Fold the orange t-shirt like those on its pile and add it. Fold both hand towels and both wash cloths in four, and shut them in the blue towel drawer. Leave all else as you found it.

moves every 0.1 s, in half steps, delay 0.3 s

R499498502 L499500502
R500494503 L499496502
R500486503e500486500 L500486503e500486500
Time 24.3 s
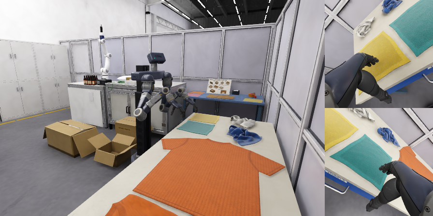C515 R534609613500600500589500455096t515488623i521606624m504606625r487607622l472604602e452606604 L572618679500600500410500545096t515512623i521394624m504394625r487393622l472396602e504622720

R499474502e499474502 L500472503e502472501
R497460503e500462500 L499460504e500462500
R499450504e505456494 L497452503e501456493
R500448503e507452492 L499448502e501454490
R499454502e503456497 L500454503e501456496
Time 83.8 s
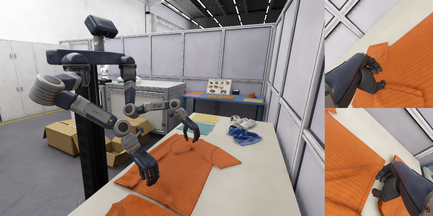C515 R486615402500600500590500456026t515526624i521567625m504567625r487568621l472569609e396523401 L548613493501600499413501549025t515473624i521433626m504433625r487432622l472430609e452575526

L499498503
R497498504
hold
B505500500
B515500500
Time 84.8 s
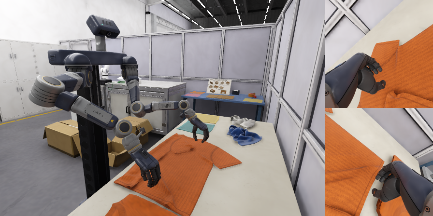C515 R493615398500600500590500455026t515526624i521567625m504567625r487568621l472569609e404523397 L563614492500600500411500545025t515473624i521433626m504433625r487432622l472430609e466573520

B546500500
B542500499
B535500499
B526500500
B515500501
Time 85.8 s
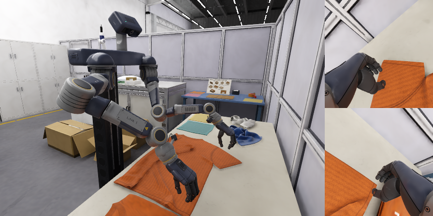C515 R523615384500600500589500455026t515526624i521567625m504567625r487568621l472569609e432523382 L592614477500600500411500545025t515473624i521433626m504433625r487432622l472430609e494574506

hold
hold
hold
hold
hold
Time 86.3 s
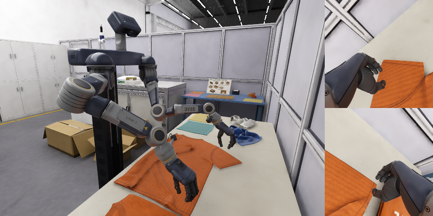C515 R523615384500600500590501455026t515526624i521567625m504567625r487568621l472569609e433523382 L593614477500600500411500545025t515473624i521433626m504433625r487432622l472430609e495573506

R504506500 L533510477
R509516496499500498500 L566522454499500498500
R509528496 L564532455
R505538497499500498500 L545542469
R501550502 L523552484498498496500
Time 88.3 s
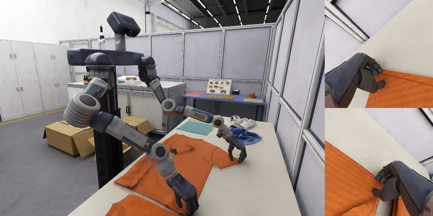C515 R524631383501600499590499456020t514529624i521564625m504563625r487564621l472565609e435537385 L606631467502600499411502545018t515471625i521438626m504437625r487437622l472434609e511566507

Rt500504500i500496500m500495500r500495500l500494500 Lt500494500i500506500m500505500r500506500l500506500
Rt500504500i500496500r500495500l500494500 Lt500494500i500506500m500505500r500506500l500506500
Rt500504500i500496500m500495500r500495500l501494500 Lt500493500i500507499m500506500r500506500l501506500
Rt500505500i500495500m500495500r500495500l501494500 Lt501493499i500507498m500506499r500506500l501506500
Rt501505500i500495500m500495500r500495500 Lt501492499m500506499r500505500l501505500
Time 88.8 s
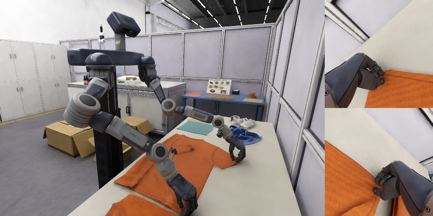C515 R524631383501600499590499456010t515532624i521558625m504557625r487556622l472555610e435537385 L606631467502600499411502545003t514464625i521446626m504445626r487446622l472444610e511566507

Rt501505500i500495500m500495500r500495500 Lt501495499i500503499m500501500
Rt501506500i500495500m500495500r500496500 Lt502482493i499510496m500502498
R498508501t501501500i500494499m500495500r500497500 Lt504468485i498518492m501506496
Rt501509498m500497499 Lt506461478i497524488m501509495
Rt503524491i499487495m501493496 Lt507467481
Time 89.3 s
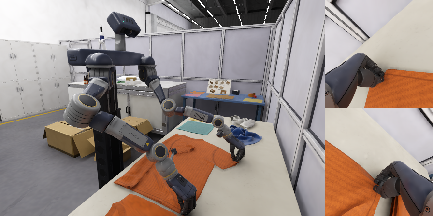C515 R525631383501600499590498456001t514536625i521552626m504551626r487548622l473549610e435537385 L606631467502600499411502545000t514460625i522449626m504451625r487453622l473451610e511566507

Rt505537482i498481491m501490494
Rt506541478i498479489m501489493 Lt507470482i497520490
Rt505540479
hold
hold
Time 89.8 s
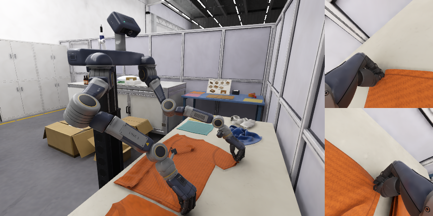C515 R524631383501600499590498456000t515538625i521550626m504548625r487547622l473549610e435537385 L606631467502600499411502545000t513452622i521452625m504450625r487453622l473451610e511566507

Rm498488494
hold
hold
hold
hold
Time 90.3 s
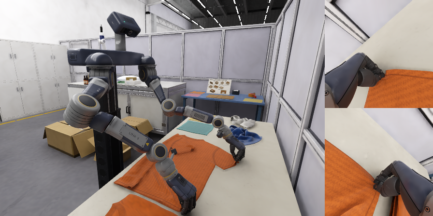C515 R525631383502600499590498456000t515540624i521552626m502548625r487547622l473549610e435537385 L606631467502600499411502545000t513451622i522453625m504450625r487453622l473451610e511566507

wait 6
R498498501 L497494504501500502500
R498490501501502502500 L498482505502500504500
R498486501501502502500t505537479i498475488m503489494 L502476508502498504500
R499482503501500502500 L502474513501496502500
R498484505 L504478518500494500500
R498488505 L507484523498492501500
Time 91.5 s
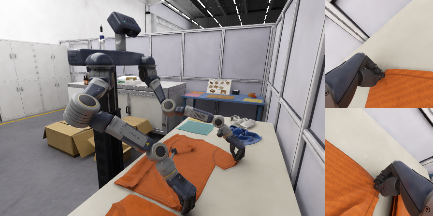C515 R525630383501600500589499455000t515541624i521553626m502548625r487547622l473549610e435535385 L606629468500600500411500545000t513451622i522453624m504450625r487453622l473451610e511565507

R499490507 L512488528498490501500
R499492507 L512490528500492500500t503497499i499501499m501502499r500496500l500497500
L507494519
L503498510500498500500t503496499
Lt505479490i498513494m501507496
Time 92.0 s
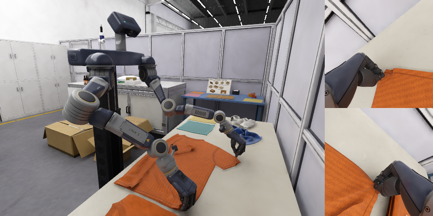C515 R524627383500600500589500455000t516541624i521553626m504548626r487547622l473549610e435533384 L609624473500600500408500538000t513451622i522453625m504450625r487453622l473451610e511565507

Lt504484492i499511495m500506497
Lt502493497i499505498m499503499
Lt500503500i498500500m499501500
Li498499500
Lt501502500i499500500
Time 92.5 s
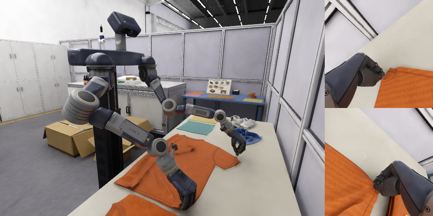C515 R524626384500600500589500455000t516541624i521553626m504548626r487547622l473549610e435533384 L609624474500600500407500537000t514451622i524452625m504449625r487449622l473448610e511565507

L496498502t501502500i500500501m500499500r500499500l499499500
L493498499500502500500t500511501i501492502m499491501r500491501l498491501
L490500498500506500500t500524502i503480502m498481502r500480500l499485501
L489500496499506498500t500529501i501476501m500478501r500477500l500480500e496498496
L489500496499506498500t501521500i500479499m501486499r501484499l501482499
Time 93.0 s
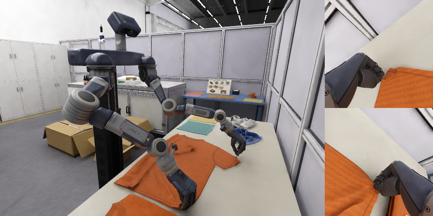C515 R524626384500600500589500455000t516541624i521553626m504548626r487547622l473549610e435533384 L609624474500600500407500537000t513455622i522449626m503449625r487448622l472447610e511566507

L489500496500506500500t501510500i498488498m502490499r501491499
L489500496500506500500m501495499l501493499
R500498504 L491498496499506498500i499499499r500498500
L491498496499506498500
L489500496500506500500t501499500i499501500
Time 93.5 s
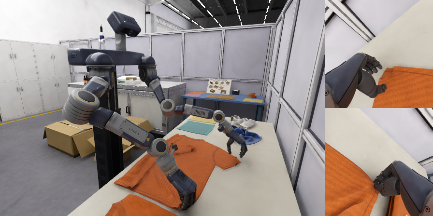C515 R524626384500600500589500455000t516541624i521553626m504548626r487547622l473549610e435533384 L607624472500600500409500542046t514484624i523422626m503424626r488423622l472422610e509566506

L489500496498506501500i499501500m501500500
L489500496500506500500
L489500496500506500500
L489500496499506498500
L492500497499504498500
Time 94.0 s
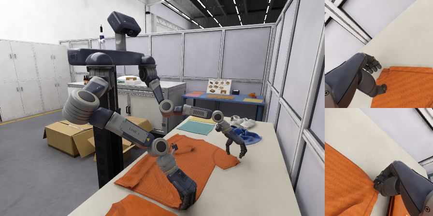C515 R524626384500600500589500455000t516541624i521553626m504548626r487547622l473549610e435533384 L604624471501600499412501548046t514484624i521423626m504422626r488422622l473420609e507567506

L495498498
hold
hold
L499518503
L497534504
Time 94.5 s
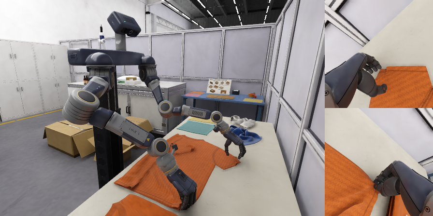C515 R524626384500600500589500455000t516541624i521553626m504548626r487547622l473549610e435533384 L603624469502600499414502551046t515484624i521423626m504422626r488422622l473420609e506568506

L498530505
L500516504
L499510503
L496510502
hold
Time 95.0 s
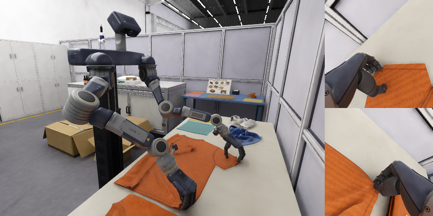C515 R525626384500600500589500455000t516541624i521553626m504548626r487547622l473549610e435533384 L603630469502600499414502551046t515484624i521423626m504422626r488422622l473420609e507569507

L497508504t501499501
hold
Lm499500500
Lt501496500i500505499m500505499r500504500l500504500
L496508504t501495500i500506500m500505500r500505500l500505500
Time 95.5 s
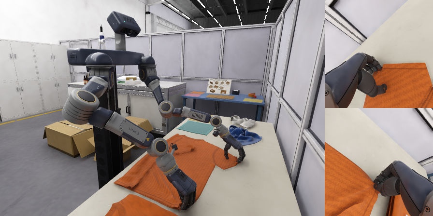C515 R524626384500600500589500455000t516541624i521553626m504548626r487547622l473549610e435533384 L603631469502600499414502551046t514484624i521423626m504423626r488422622l473420609e507568508

L494508505m500505500r500505500l500505500
L492508506t500495500i500504500m500504500r500505500l500505500
L492508506t500495500i500506500m500505500r500505500l500505500
L492508506t500495500m500505500r500505500l500505500
L492508506t500495500i500505500m500505500r500505500l500505500
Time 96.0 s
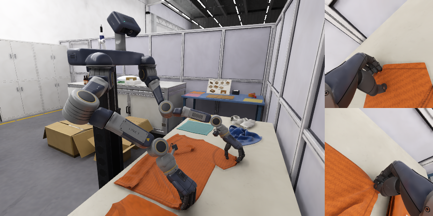C515 R524626384500600500589500455000t516541624i521553626m504548626r487547622l473549610e435533384 L602631469502600499414502551038t515482625i521428626m504428625r488427622l473425609e507569508

L490508507t500495500i500506500m500505500r500505500l500505500
L490508507t500495500i500506500m500505500r500505500l500505500
L492508506t501495500i500506500m500505500r500505500l500505500
L492508506t501494500i500506500m500505500r500505500l500505500
L492508506t500494500i500506500m500505500r500505500l500505500
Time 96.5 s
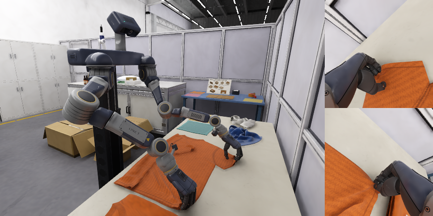C515 R524626384500600500589500455000t516541624i521553626m504548626r487547622l473549610e435533384 L601631470502600499414502551024t514475625i521437626m504435625r488435622l472433609e505570508

L492508506t500494500i500506500m500505500r500505500l500505500
L492510506t500494500i500507500m500505500r500506500l500505500
L492510506t500494500i500507499m500505500r500506500l500505500
L490510507t500493500i500508498m500505500r500506500l500505500
L490510507t500493500m500505500r500506500l500505500
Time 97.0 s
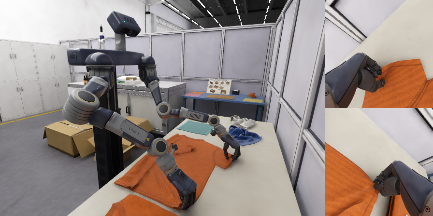C515 R524626384500600500589500455000t516541624i521553626m504548626r487547622l473549610e435533384 L600631471502600499414502551009t515469625i521445626m504443625r488443622l472441609e503571508

L490510507t501493499i500502499m500506499r500505500l501505500
L491510509t501496499m500504499l501504500
Lt502482494i498511496m500505498
L494510505t504468486i497518492m501508495
Lt506458478i497523488m501510494l500501500
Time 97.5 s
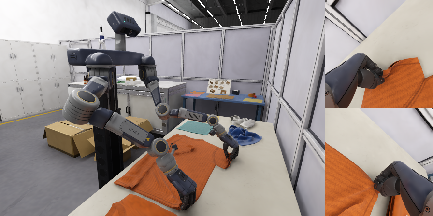C515 R524626384500600500589500455000t516541624i521553626m504548626r487547622l473549610e435533384 L599630472503600499414503551000t514463625i522450626m504449626r488452622l472449609e502572508

Lm501510494
hold
L496506504
R496496504498502496500 L496490504502502504500
R492492506497502495500 L494474505
R486488507496504493500 L492460506e492494488
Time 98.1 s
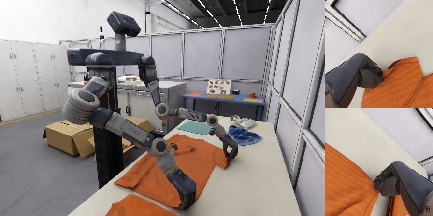C515 R524626384500600500589500455000t516541624i521553626m504548626r487547622l473549610e435533384 L598631472502600499414502551000t514461625i522449626m504450625r488453622l473451609e501572509

R484484508496504491500 L488458508497500499500
R483484511496504491500e469516504 L486458512496500497500
R485482510494504492500 L482462513498500496500
R484482512494502492500 L479464515498500496500
R483482511496502491500i497475488 L477468516498500496500
